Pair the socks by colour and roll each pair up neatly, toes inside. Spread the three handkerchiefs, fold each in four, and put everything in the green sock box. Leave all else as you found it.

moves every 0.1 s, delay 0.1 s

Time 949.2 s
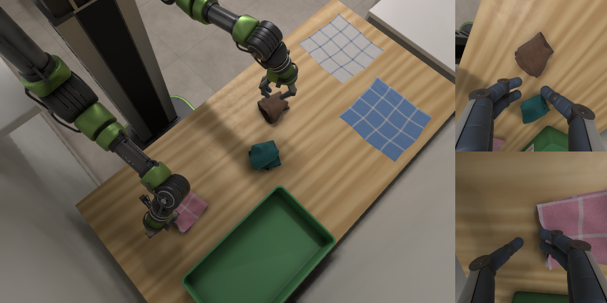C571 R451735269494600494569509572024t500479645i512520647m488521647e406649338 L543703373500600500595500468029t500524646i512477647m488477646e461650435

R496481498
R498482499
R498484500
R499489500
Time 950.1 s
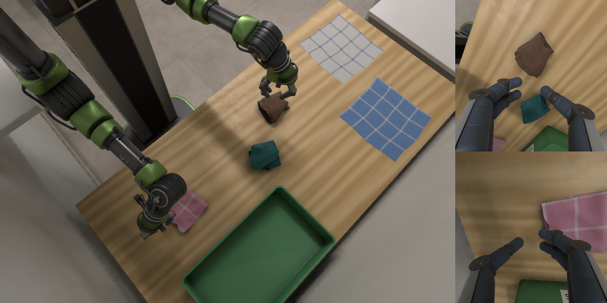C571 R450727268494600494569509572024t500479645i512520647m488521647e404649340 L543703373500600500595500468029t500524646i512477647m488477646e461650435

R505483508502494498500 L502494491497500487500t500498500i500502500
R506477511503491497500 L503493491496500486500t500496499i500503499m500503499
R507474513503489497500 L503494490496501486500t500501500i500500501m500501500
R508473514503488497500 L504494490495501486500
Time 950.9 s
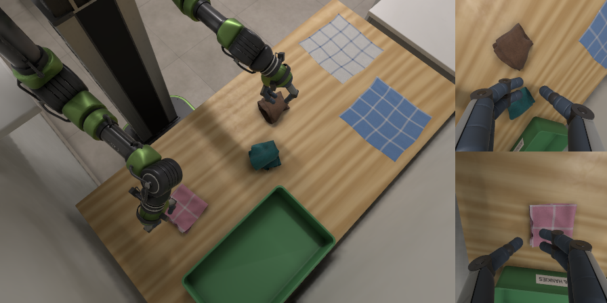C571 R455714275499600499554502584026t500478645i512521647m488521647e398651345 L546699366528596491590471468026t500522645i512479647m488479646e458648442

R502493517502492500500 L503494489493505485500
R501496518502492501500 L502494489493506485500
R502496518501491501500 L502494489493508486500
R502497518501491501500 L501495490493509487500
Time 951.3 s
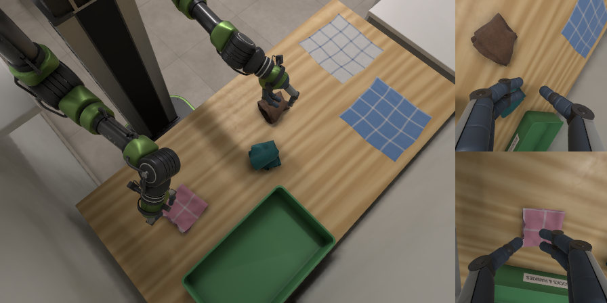C571 R456711281500600501545499589026t500478645i512521647m488521647e395651348 L548697362543588482581453466026t500522645i512479646m488479646e457647446

R503498518501491501500 L501496492493510488500
R503498519502491501500 L500496493493511490500
R504498520502491501500 L498497494494512491500
R504498520501490501500 L496498496495513493500
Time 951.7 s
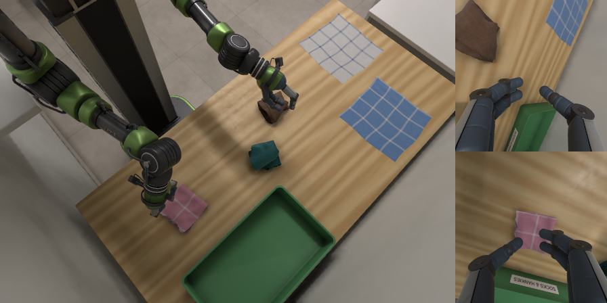C571 R457710287498600502535499594026t500478645i512521647m488521647e392651350 L549695358553579470569439462026t500522645i512479646m488479646e454646448

R504498521501490501500 L493499498497513494500
R505498521501490500500 L491500500498514496500
R506498522501489500500 L489502503500513499500
R506499523501489500500 L488503505501513501500
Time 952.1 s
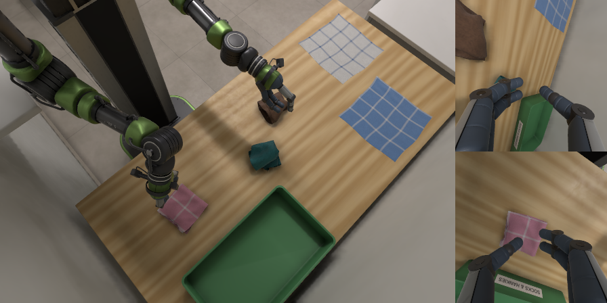C571 R459710295497600503523498597026t500478645i512521647m488521647e389651352 L547695357552574457557432453026t500522645i512479646m488479646e449645450

R506499523501489500500 L486503507503512503500
R507499523500489500500 L484504509504512504500
R507499523500488500500 L482506511506511506500
R507499524500488500500 L481507513507510508500
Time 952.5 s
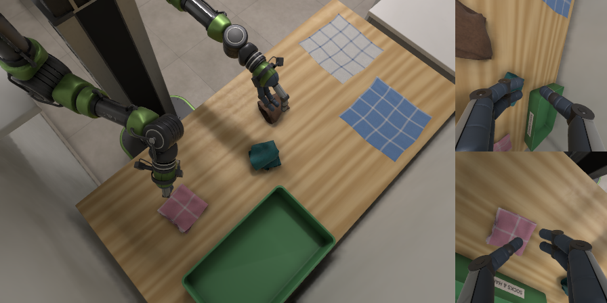C571 R461709301496600503511497599026t500478645i512521647m488521647e387651353 L543696358545576453552435445026t500522645i512479646m488479646e445644449

R508499525501488500500 L479508514509509509500
R509499525500487500500 L478508515510508509500
R509499526500487500500 L478508515511507509500
R509500527500487499500 L478509516512506510500
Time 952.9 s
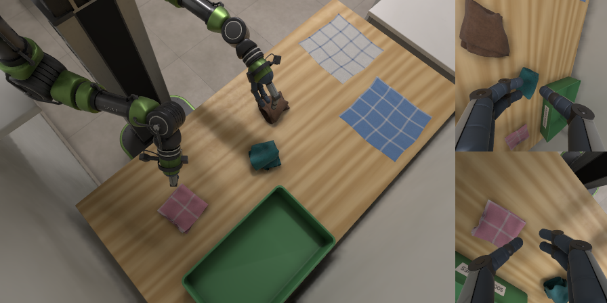C571 R464709311495600502494497600026t500478645i512521647m488521647e384651353 L535700363530585457551448432026t500522645i512479646m488479646e440642449

R509500528500487499500 L479509516512506510500
R509500528500487499500 L479509516513505510500
R510500529500486499500 L480509515513504509500
R511499530500486498500 L480509515513503509500
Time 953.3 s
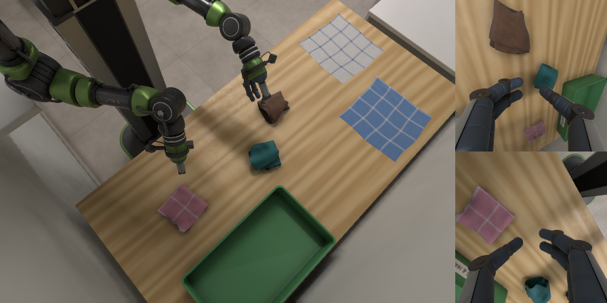C571 R468709320495600501479498598026t500478645i512521647m488521647e382650352 L527703369518593469551464422026t500522645i512479646m488479646e439642450

R511499531500486498500 L481508514513503508500
R511499532500486498500 L481508514513502508500
R511500534500485498500 L482508513513502507500
R511500534500485497500 L482508513513502506500
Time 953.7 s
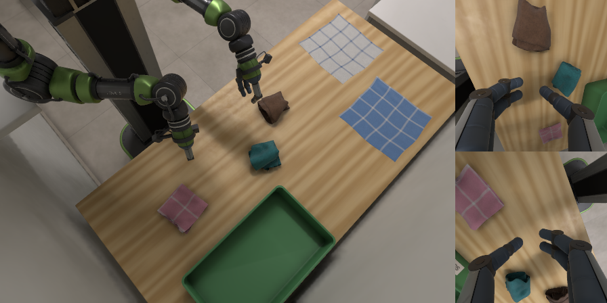C571 R471709329497600500465499594026t500478645i512521647m488521647e381650351 L521706374509598481551479417026t500522645i512479646m488479646e440641451

R509500530501487497500 L483507512513502506500
R506499523501491498500 L484507511512502505500
R503499514501495499500 L489505508
L494502504504501502500
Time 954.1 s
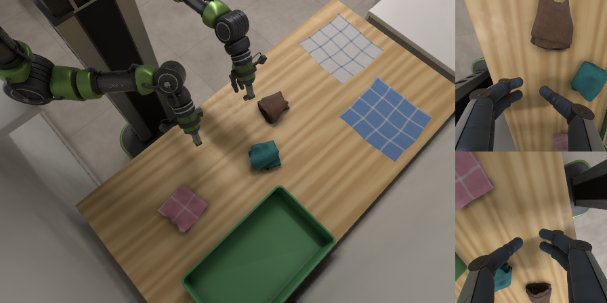C571 R475709339500600500451500587026t500478645i512521647m488521647e380650350 L515709378502600496550496414026t500522645i512479646m488479646e442642453

hold
hold
hold
L500500500
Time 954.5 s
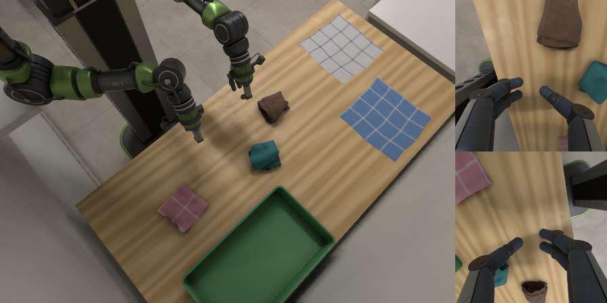C571 R475709341500600500449500586026t500478645i512521647m488521647e380650350 L514709379500600500549500413026t500522645i512479646m488479646e443642453

hold
R500500499
L500501500
hold
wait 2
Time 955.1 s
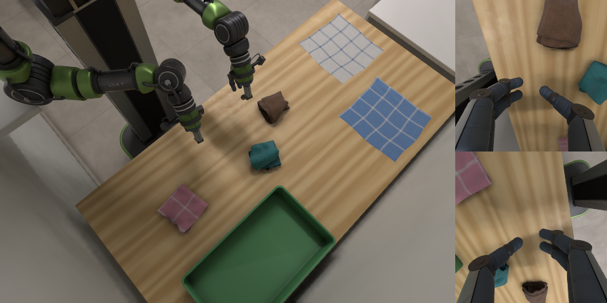C571 R475709341500600500449500586026t500478645i512521647m488521647e380650350 L514710379500600500549500413026t500522645i512479646m488479646e443642453

hold
B500503500
B500509501
B500516501
B500523501
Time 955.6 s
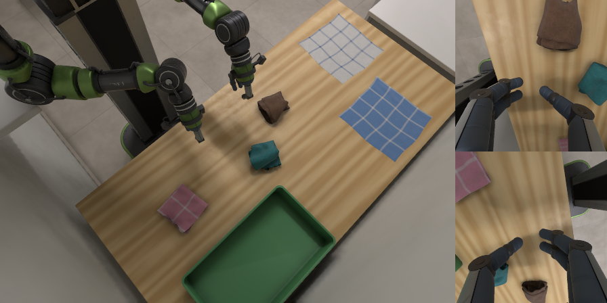C571 R477709342500600501449500586026t500478645i512521647m488521647e383650352 L516709381500600500550500413026t500522645i512479646m488479646e445642455

B500530502
B500536502
B500541503
R500500501 B500546503
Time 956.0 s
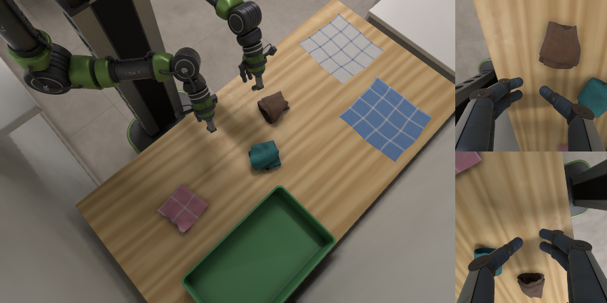C571 R488709353500600500449500586026t500478645i512521647m488521647e394650362 L527710392500600500550500413026t500522645i512479646m488479646e455642465

B500552503
B500556503
B500560504
B500564504
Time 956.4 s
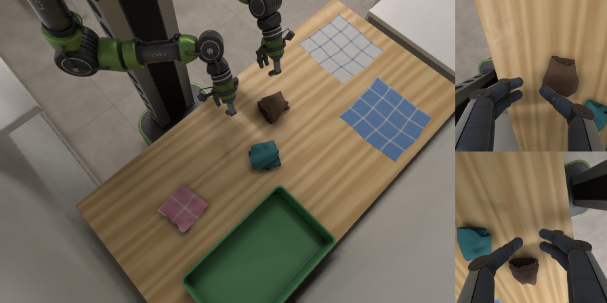C571 R503709367500600500448500585026t500478645i512521647m488521647e406650373 L541710406500600500551500414026t500522645i512479646m488479646e467642477

B500567504
B500569504
B500570504
B500571504
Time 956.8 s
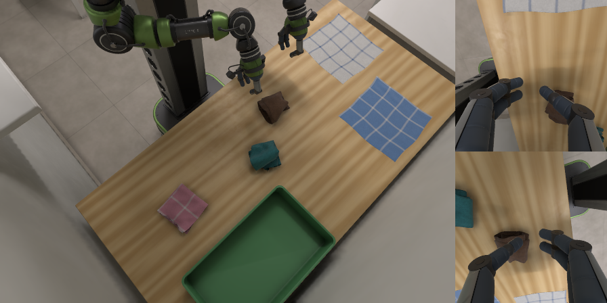C571 R524709387500600500447500585026t500478645i512521647m488521647e426650391 L562710427500600500552500414026t500522645i512479646m488479646e486642496

B500571504
B500571505
B500571505
B499569504
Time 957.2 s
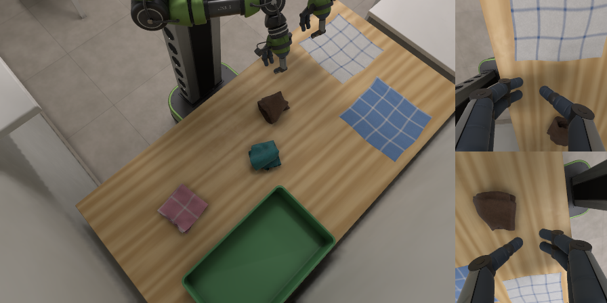C571 R549709411500600500446500584026t500478645i512521647m488521647e454650417 L586710452500600500553500415026t500522645i512479646m488479646e512642522

B499567504
B500564504
B500560504
B500556503
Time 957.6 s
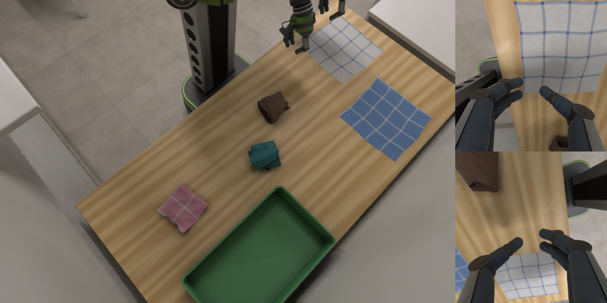C571 R566709429500600500445500583026t500478645i512521647m488521647e469650431 L603710470500600500554500416026t500522645i512479646m488479646e526642538

B500551503
B501547503
B500541503
B500535502
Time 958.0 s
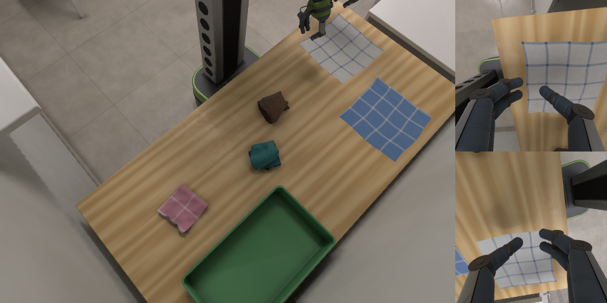C571 R581709445500600500444500583026t500478645i512521647m488521647e484650446 L618710486500600500555500416026t500522645i512479646m488479646e541642553

B500529501
B500523501
B500516501
B500509501
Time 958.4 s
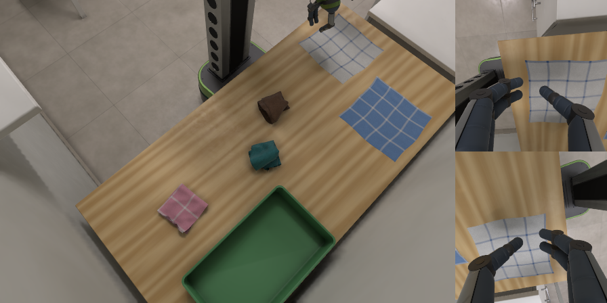C571 R590709454500600500444500583026t500478645i512521647m488521647e494650457 L626710495500600500555500416026t500522645i512479646m488479646e550642564

hold
hold
hold
hold
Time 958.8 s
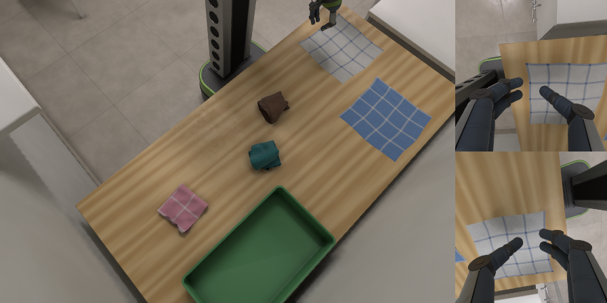C571 R590709454500600500444500583026t500478645i512521647m488521647e495650457 L626710495500600500555500416026t500522645i512479646m488479646e551642565

hold
hold
R500501501 L500501501
R499507500e500507500 L499507500e500507500
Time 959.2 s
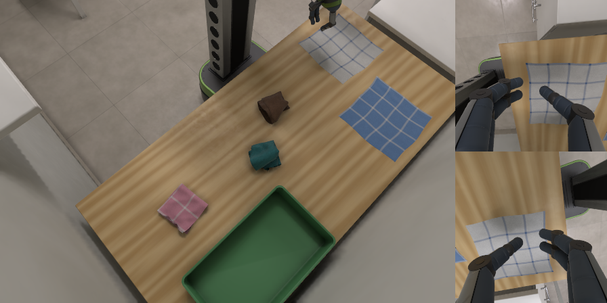C571 R590709454500600500444500583026t500478645i512521647m488521647e495650457 L627710495500600500555500417026t500522645i512479646m488479646e551642564

R499516500e500516500 L499516500e500516500
R499525500e500524500 L499525500e500524500
R500529500e500527500 L500529500e500527500
R500528500e500527500 L500528500e500527500
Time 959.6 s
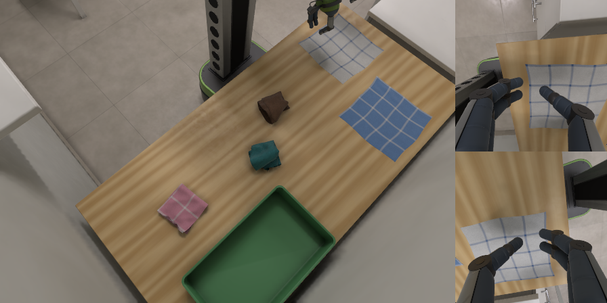C571 R590717454500600500444500583026t500478645i512521647m488521647e495657457 L626717495500600500555500417026t500522645i512479646m488479646e551648564

R500522500e500526500 L500522500e500526500
hold
hold
L499500500
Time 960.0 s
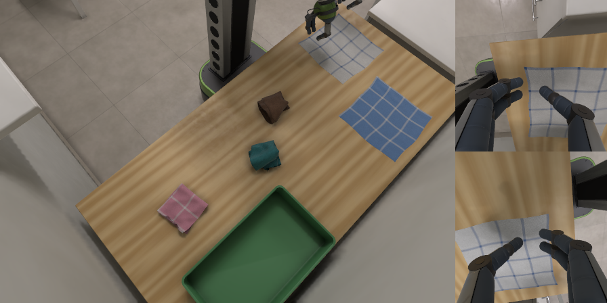C571 R591722454500600500444500583026t500478645i512521647m488521647e495663457 L627723495500600500555500416026t500522645i512479646m488479646e551655564

hold
hold
hold
R497503502 L500502500
R494506504 L499505500
